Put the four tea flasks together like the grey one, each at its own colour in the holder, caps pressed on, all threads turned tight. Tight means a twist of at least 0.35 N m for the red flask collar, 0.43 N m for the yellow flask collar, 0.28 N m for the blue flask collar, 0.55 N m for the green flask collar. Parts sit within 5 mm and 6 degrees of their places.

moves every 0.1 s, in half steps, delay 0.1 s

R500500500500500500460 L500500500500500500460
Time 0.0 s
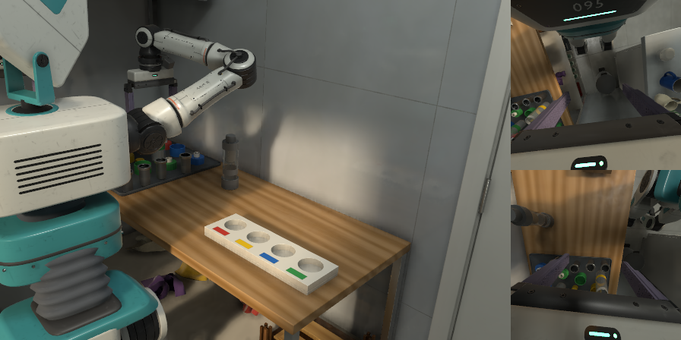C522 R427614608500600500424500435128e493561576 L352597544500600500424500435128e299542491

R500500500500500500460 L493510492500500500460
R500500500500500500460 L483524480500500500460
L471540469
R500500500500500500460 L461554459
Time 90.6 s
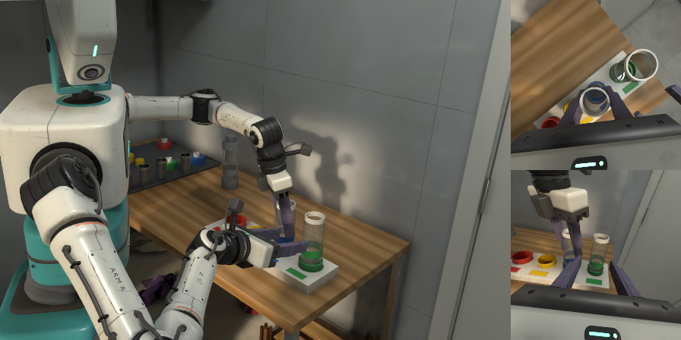C522 R527642493565531569573500431068e472621372 L526651521523597506525500403051e469589579

hold
hold
hold
L483482498
L462466496
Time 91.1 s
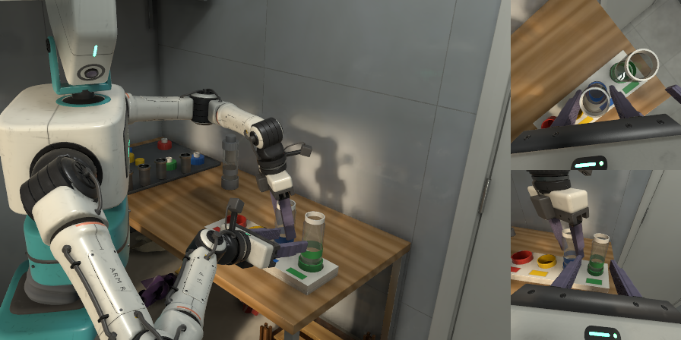C522 R527642493565531569573500431068e472621372 L526652521523597506525500403066e469590579

L432464500499502502500
L409470509500504504500e476480541
Re500500500 L400476522500506504500
L400480535500506504500e456490558
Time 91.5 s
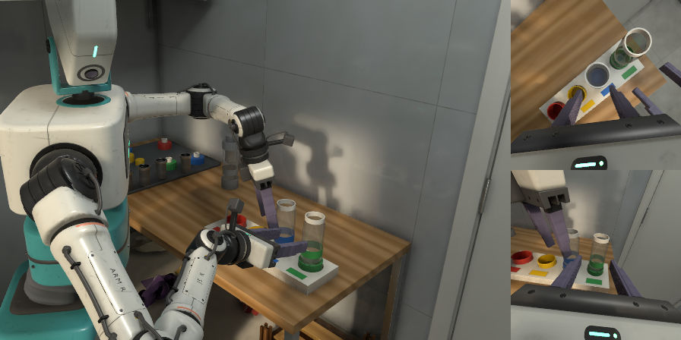C522 R527642493565531569573500431068e472622372 L513645521523597505524500403066e466586585

L403482546499506506500
L408486558499506506500
L415482566499506506500
L419484572501506507500
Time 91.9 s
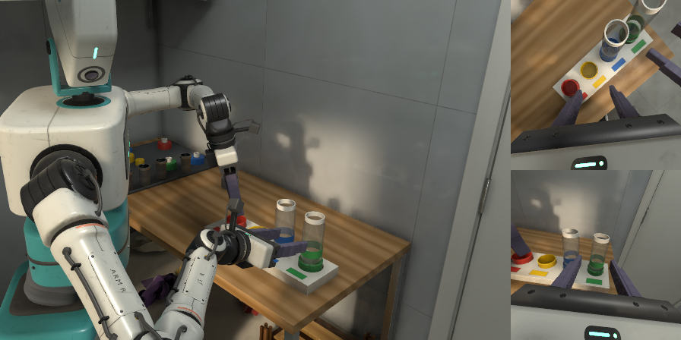C522 R527642493565531569573500431068e472622372 L492640531521598504519500402066e454584599

L423484577501506507500
L427484582499506506500
L432484586499506506500
L435482588501506507500
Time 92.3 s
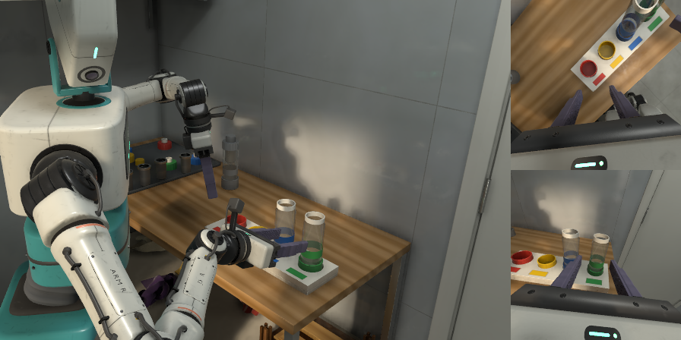C522 R527642493565531569573500431068e472622372 L475637547518598502514500401066e432584613

L439482590501506507500
L441482591501506507500
L441482591501506507500
L441482591501506507500
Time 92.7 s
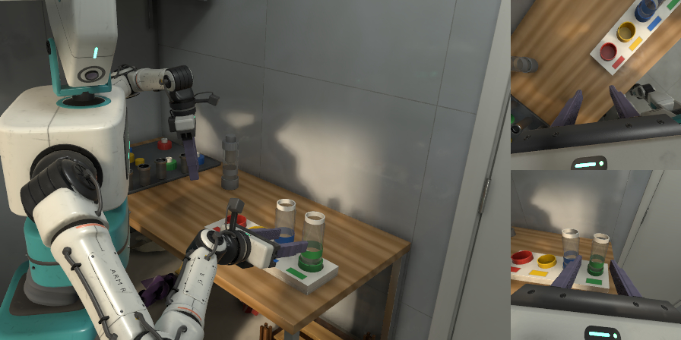C522 R527642493565531569573500431068e472622372 L462633567514599501510500400066e402583619

L443482590500508504500
L443480590500508504500
L442480589502506505500
L440482588502506505500e427506471
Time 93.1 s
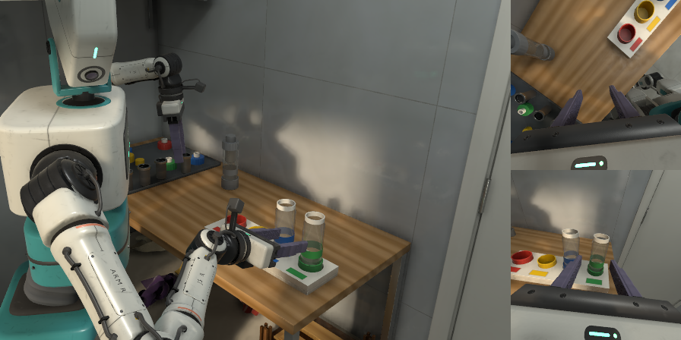C522 R527642493565531569573500431068e472622372 L449629586510599500504499400066e376582615

L438482587502506505500e438508467
L436482586502506505500e440488464
L432484582502508505500e440468459
L428484580502508505500e442456456
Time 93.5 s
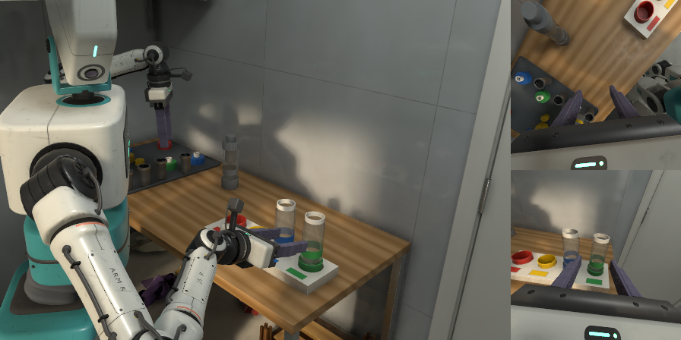C522 R527642493565531569573500431068e472621372 L436625606507600499500499400066e360582607

L424484575502506505500e447446451
L418486570502506505500e453442448
L412490560503506504500e457462448
L408496551503506504500
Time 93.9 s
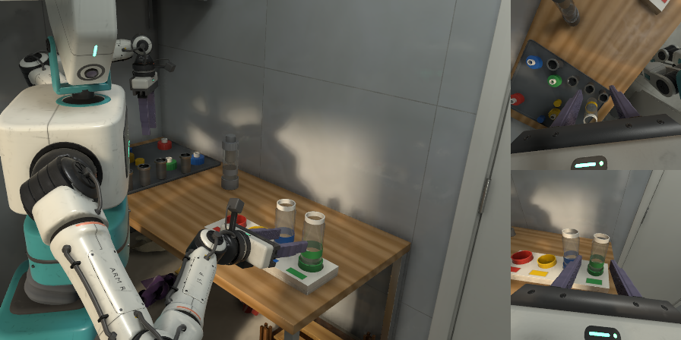C522 R527642493565531569573500431068e472621372 L419621622503600499495499400066e348571597

L408506537
L413516524500504504500
L431526511
L451532503
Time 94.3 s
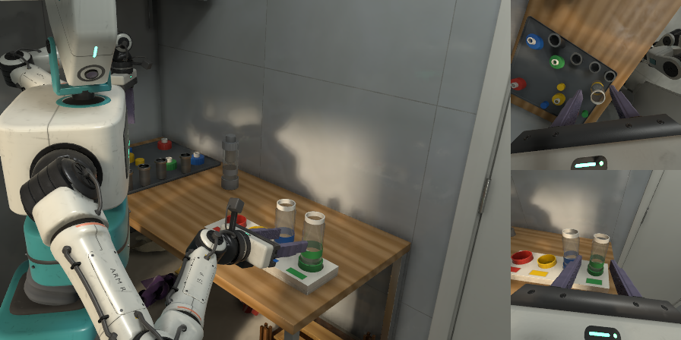C522 R527642493565531569573500431068e472621372 L399622630501600499491500400066e340569586

L471532498
L488526498e491514491
L496514498
L500506500
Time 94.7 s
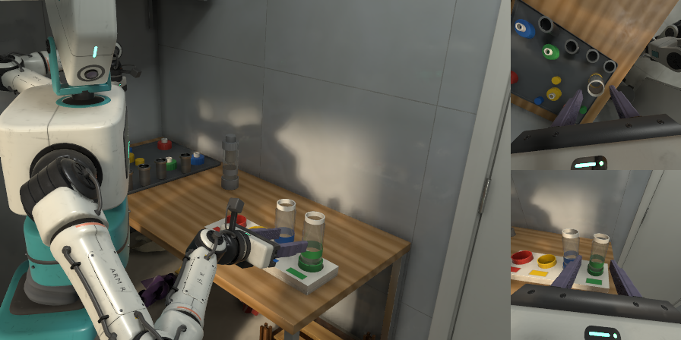C522 R527642493565531569573500431068e472621372 L392629631501600500491500400066e336572581

hold
hold
hold
L500518500
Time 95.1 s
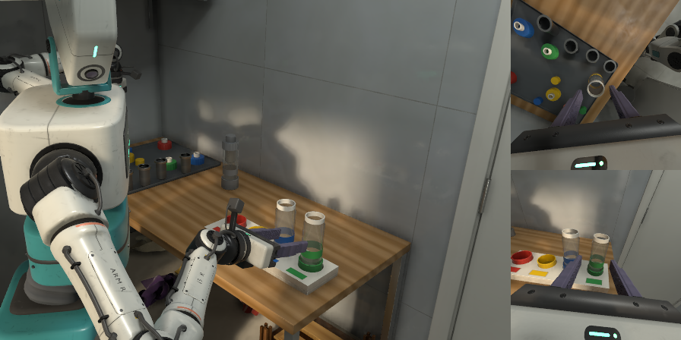C522 R527642493565531569573500431068e472621372 L392629631500600500491500400066e336572581

L500538500
L502556501
L500568500
L500570500e497522501
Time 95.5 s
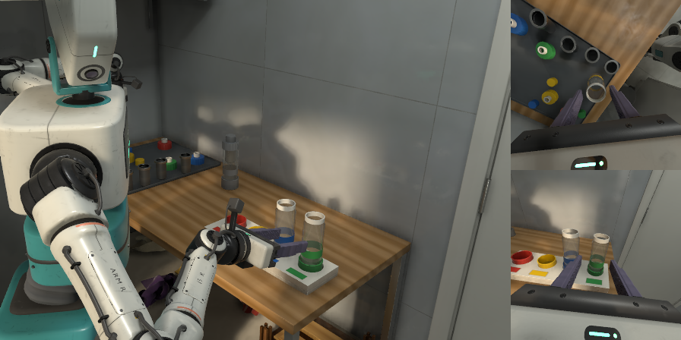C522 R527642493565531569573500431068e472621372 L392639631500600499491499400066e336573581

L500566500
L502554501
L500540500
L500520500
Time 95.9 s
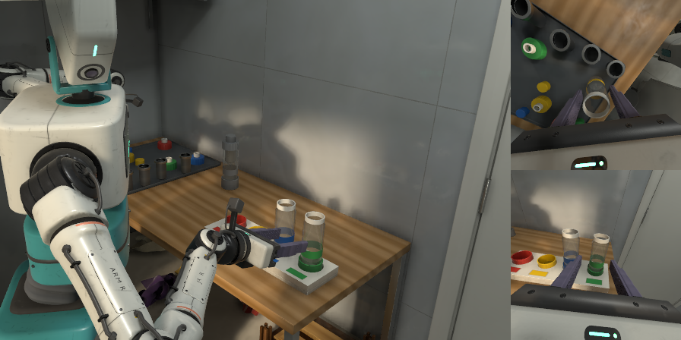C522 R527642493565531569573500431068e472621372 L392652631500600499491499400066e336577582

L500506500
hold
L500500500502500501473
hold
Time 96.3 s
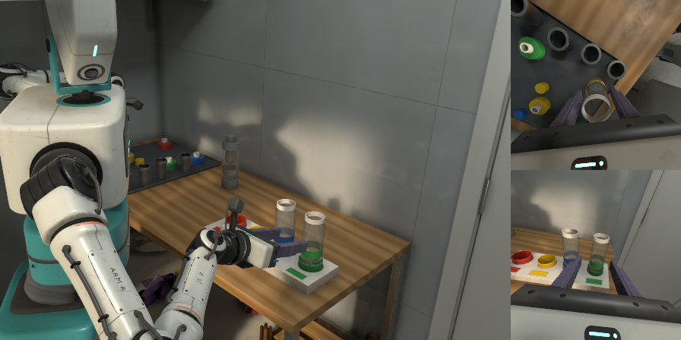C522 R527642493565531569573500431068e472621372 L392654631500600500491500400066e336577582

L498500499500500500500
hold
hold
hold
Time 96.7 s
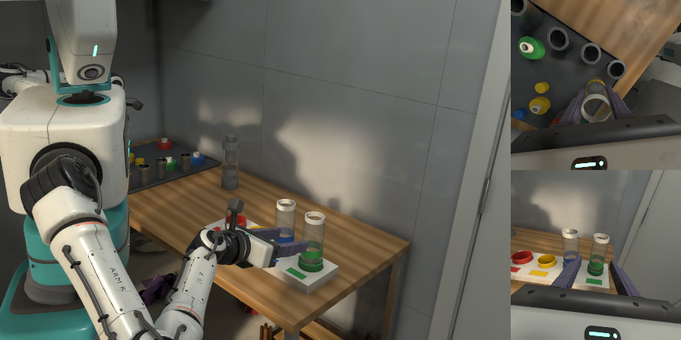C522 R527642493565531569573500431068e472621372 L392654631500600500491500400051e335577582

hold
hold
L502472501
L503444499e499494497
L505422496
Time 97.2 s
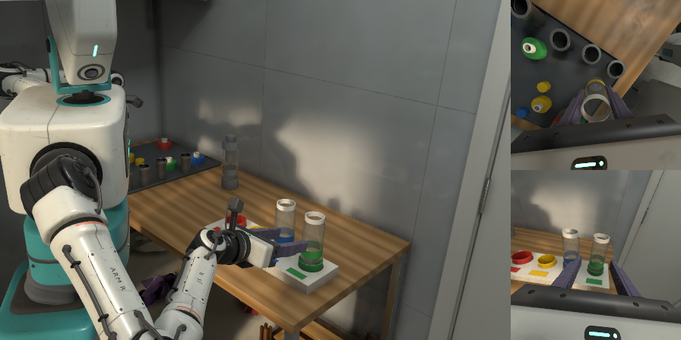C522 R527642493565531569573500431068e472621372 L392650631500600500491500400051e335576582

L511412492
L522414484
L535426478
L550444465e516490522
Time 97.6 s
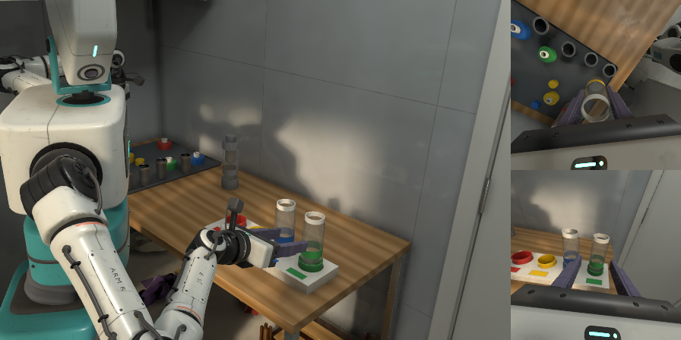C522 R527642493565531569573500431068e472621372 L395632628500600500491500400051e336572582

L563462454e521496529
L575478444
L583490437
L587498433
